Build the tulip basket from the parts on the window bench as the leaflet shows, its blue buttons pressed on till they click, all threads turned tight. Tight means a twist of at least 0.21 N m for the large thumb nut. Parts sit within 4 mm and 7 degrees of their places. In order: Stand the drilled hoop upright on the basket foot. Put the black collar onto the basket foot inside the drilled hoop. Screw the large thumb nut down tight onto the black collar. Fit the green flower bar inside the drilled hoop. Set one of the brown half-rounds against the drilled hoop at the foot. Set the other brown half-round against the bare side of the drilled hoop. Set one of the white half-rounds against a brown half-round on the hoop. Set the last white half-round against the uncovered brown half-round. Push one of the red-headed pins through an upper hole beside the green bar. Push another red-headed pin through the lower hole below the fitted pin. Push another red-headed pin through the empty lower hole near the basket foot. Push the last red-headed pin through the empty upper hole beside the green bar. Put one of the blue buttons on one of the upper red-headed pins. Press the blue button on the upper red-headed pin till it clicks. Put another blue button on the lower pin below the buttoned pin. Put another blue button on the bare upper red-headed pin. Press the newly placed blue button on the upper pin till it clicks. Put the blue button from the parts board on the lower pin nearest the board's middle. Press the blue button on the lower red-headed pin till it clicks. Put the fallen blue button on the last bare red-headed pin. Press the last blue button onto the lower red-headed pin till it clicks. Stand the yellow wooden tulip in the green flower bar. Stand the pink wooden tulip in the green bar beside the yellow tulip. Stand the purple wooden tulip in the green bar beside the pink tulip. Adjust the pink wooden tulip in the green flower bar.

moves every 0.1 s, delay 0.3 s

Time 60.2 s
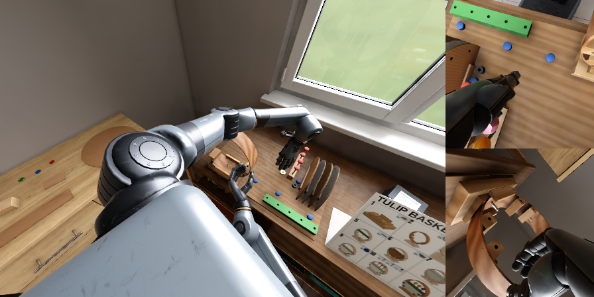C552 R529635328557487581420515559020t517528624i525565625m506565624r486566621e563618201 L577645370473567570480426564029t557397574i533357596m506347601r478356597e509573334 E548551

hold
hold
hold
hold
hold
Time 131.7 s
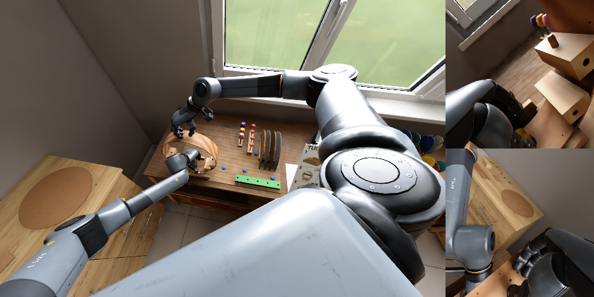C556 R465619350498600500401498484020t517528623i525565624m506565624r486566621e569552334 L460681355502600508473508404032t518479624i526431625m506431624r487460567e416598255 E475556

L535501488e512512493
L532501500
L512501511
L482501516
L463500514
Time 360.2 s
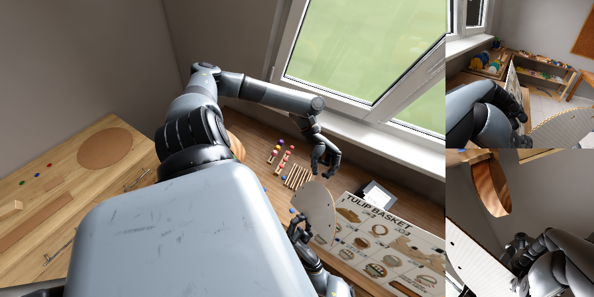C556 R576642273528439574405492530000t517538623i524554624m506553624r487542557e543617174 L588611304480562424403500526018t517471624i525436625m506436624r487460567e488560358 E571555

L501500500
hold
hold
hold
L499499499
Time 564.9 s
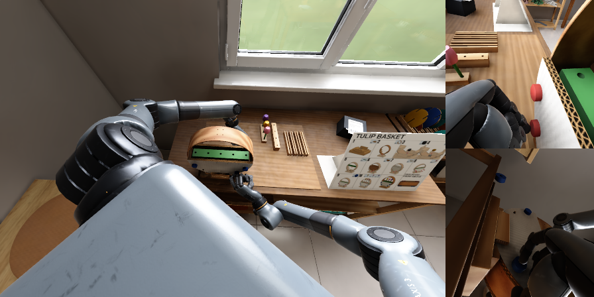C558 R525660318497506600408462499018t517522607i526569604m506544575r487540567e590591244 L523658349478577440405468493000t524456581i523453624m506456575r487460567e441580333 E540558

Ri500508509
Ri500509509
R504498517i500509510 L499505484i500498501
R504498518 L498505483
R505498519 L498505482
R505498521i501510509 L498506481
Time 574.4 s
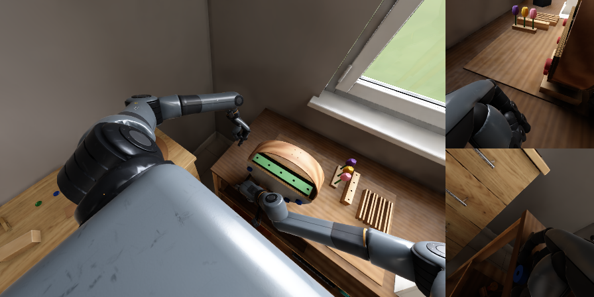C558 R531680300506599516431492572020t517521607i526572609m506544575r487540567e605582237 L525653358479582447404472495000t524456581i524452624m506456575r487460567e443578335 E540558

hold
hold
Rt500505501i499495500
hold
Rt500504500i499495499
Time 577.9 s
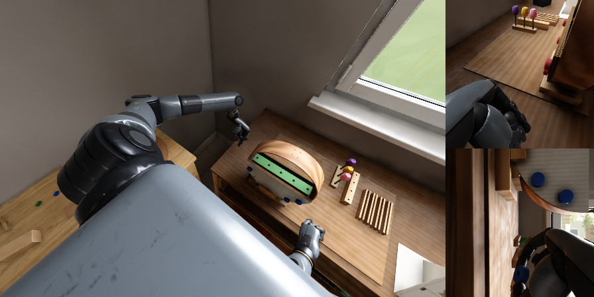C558 R602666255582557495522478595008t517528608i525561609m506544566r487542558e612584195 L525653358479582447404472495000t524456581i524452624m506456575r487460567e443578335 E540558

R507507500
Rt501502499
Rt501501499i500498499
Rm500500501r500499501
Ri500497499m500500502r500499502
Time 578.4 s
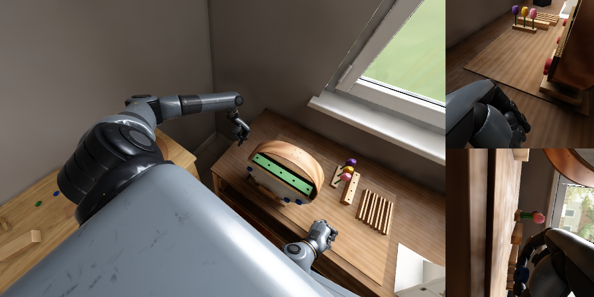C558 R611670255585550482532478592008t517528608i525561609m506544566r487542558e610588197 L525653358479582447404472495000t524456581i524452624m506456575r487460567e443578335 E540558

hold
hold
R502505502498500501500
R504509504496500502500
R504510505496500502500
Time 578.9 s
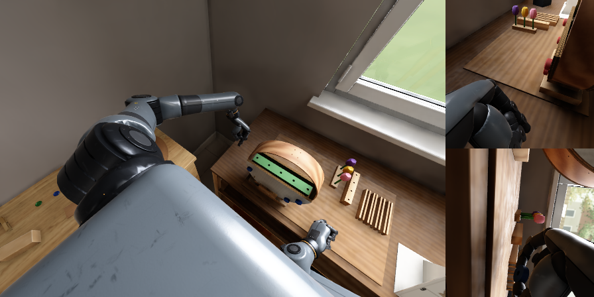C558 R611670255585550482532478592009t517528608i525562609m506544568r487541560e610588197 L525653358479582447404472495000t524456581i524452624m506456575r487460567e443578335 E540558

R504510504496500503500
R503508502
R501506501
hold
hold
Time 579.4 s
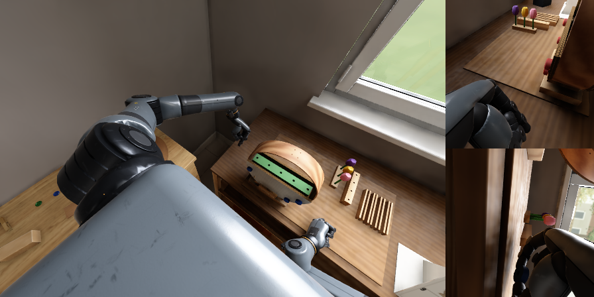C558 R613675256583552479533485593009t517528608i525562609m506544568r487541560e609589199 L525653358479582447404472495000t524456581i524452624m506456575r487460567e443578335 E540558

hold
Ri500498499
Rt499500500i500499500
Rt500499500i500501500
Rt500498500i500502500
Rt500497500i500502499
Rt500496501i500503500
Rt501494500i501508500m500500503r500499502
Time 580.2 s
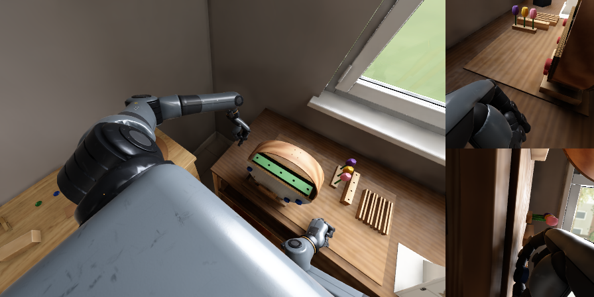C558 R613676256583552479533485593010t517527608i525563610m506544568r487541560e609590199 L525653358479582447404472495000t524456581i524452624m506456575r487460567e443578335 E540558

Rt501497500i501507500m500499505r500499504
Rm500499505r500499505
Rm500500504
Rr500500502
Rr500500501
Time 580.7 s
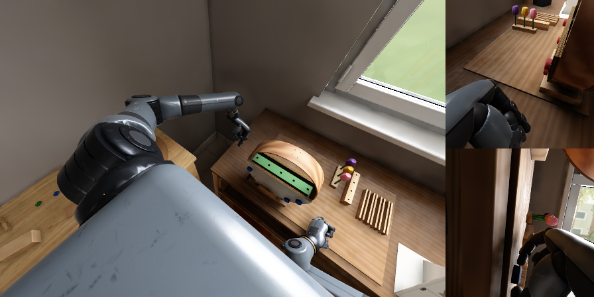C558 R613676256583552479533485593020t517521608i526571609m506544572r487540563e609590199 L525653358479582447404472495000t524456581i524452624m506456575r487460567e443578335 E540558

Ri500499500
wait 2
R500492500
R500483500
R500479500501501502500e509486495
R499481500503502506500e510484494
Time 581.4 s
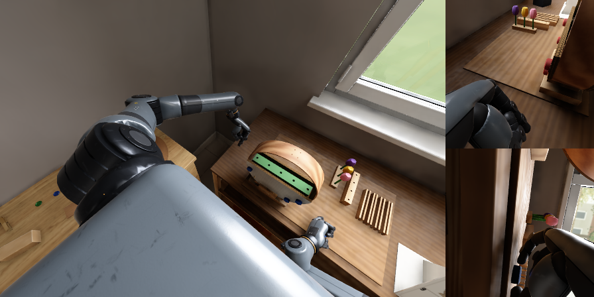C558 R613676256583552479533485593019t517521608i526571609m506544574r487540566e609589198 L525653358479582447404472495000t524456581i524452624m506456575r487460567e443578335 E540558

R500488499505503511500
R500494500508505516500
R500497500510506520500
R500498499511507522500
R501498499511507522500e507477482
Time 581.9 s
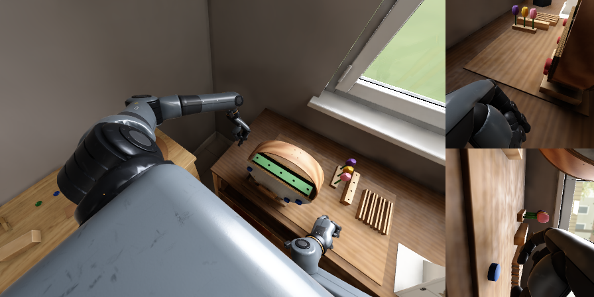C558 R612667256575563479538485591019t517521608i526571609m506544574r487540566e614581193 L525653357479582447404472495000t524456581i524452624m506456575r487460567e444578335 E540558

R501498499511507523500
R502498499512507523500
R502498498512507522500
R501498498511506521500
R500500499510506519500
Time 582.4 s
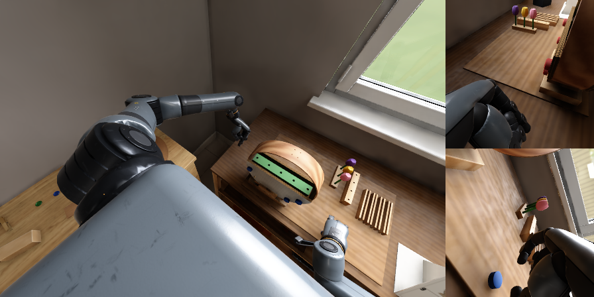C558 R611667257539591488556487581019t517521608i526571609m506544574r487540566e617568182 L525653358479582447404472495000t524456581i524452624m506456575r487460567e443578335 E540558

R500503499508505515500e500489493
R501505499506503511500
R501504500503501506500
hold
hold
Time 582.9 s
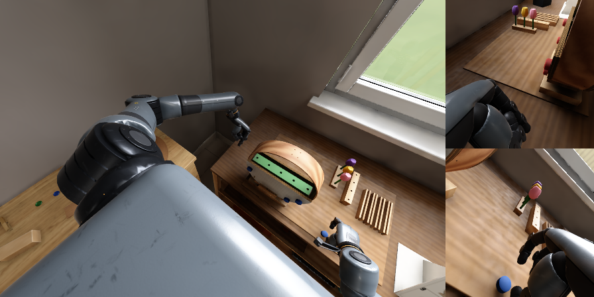C558 R610668256505600503568495573019t517521608i526571609m506544574r487540566e617561176 L525653358479582447404472495000t524456581i524452624m506456575r487460567e444578335 E540558

R500500500500500500500
hold
hold
R502510500
R503519500
R502519500
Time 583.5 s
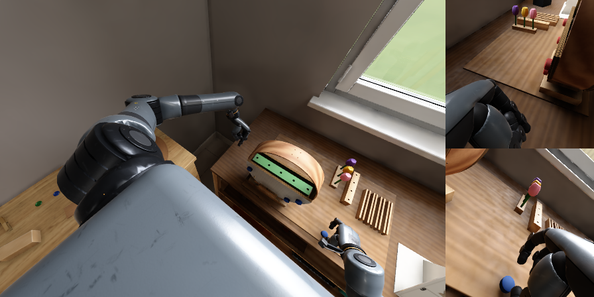C558 R610669256501600504569496572019t517521608i526571609m506544574r487540566e617561176 L525653358479582447404472495000t524456581i524452624m506456575r487460567e443578335 E540558

R501515500
R501512500
R500510500
R500506500
hold
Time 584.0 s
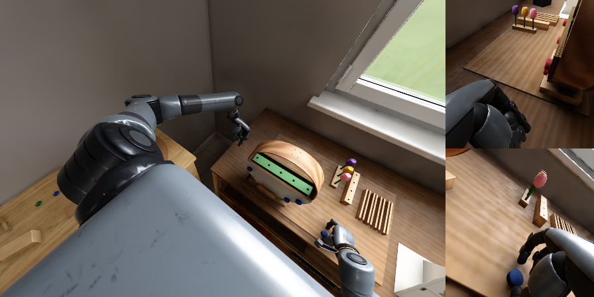C558 R611678256501600504569496572019t517521608i526571609m506544574r487540566e616567178 L525653358479582447404472495000t524456581i524452624m506456575r487460567e443578335 E540558

hold
Rt501502501i500497500
Rt500504501i499495500
Ri499495500
Rt500504500i499495499
Ri499495500
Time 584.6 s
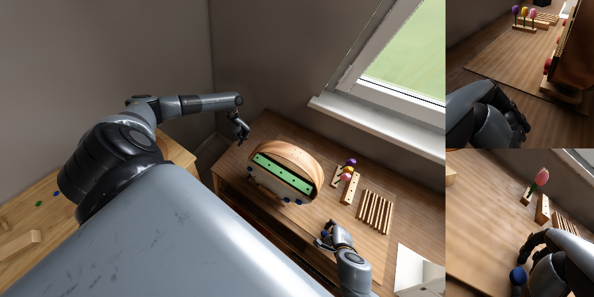C558 R611679257501600504569496572018t517522607i526569609m506544574r487540566e616568178 L525653358479582447404472495000t524456581i524452624m506456575r487460567e444578335 E540558

Rt501503500i500495500
Rt500503501i499495500
Rt501501500i500499499
Rt501502500i500497498m500500497r500501498
Rt501502499r500500497
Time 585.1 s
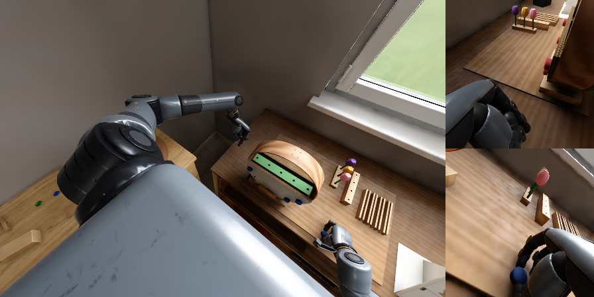C558 R611679257501600504569496572011t517525607i525562609m506544574r487540566e616568178 L525653358479582447404472495000t524456581i524452624m506456575r487460567e444578335 E540558

R501501500t501503499i500495498m500500497r500500497 L501500500
R501495500m500500497r500500497 L505501499500501501500
R500489500 L509501498499502501500
R499484500t500502499m500500497r500500497 L511501497499502501500
R498483499500499498500 L510501496499502501500
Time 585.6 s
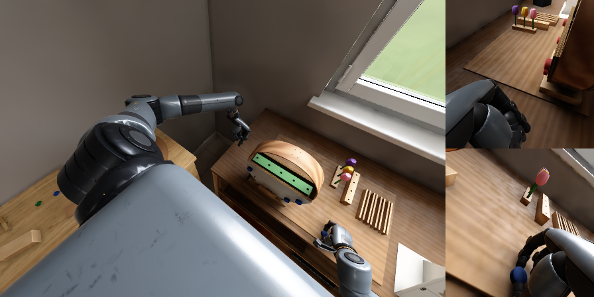C558 R611678256501600504569496572009t517527607i525562609m506544571r487540563e616568178 L525653358479582447404472495000t524456581i524452624m506456575r487460567e444578335 E540558

R491484499501495494500m500500497r500501497e501492498 L512501496499502501500
R483487498502492489500 L514502497498503501500
R475491498502489484500 L515503497498503502500
R469496499502486481500 L516503496498503502500
R465498501503484479500 L518502496498504502500
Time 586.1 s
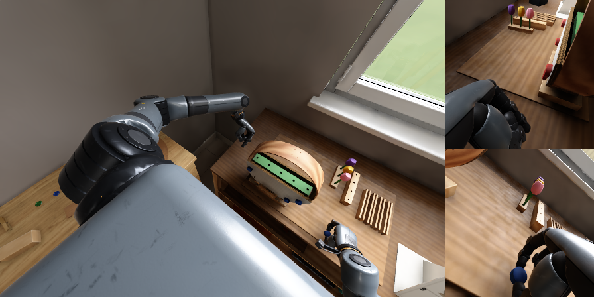C558 R609670256508600505565491576009t517527607i525562609m506544567r487541559e616564176 L532654356475580446405470499000t524456581i524452624m506456575r487460567e452580336 E540558

R462499504504484478500 L519503496499505502500
R460499507504484478500e491532514 L519503495499504503500
R459499510504484478500e490532518 L519503494498504503500
R458498516504484478500e487534520 L519503493498504502500
R456498520503484478500e484534522 L519503493498504502500
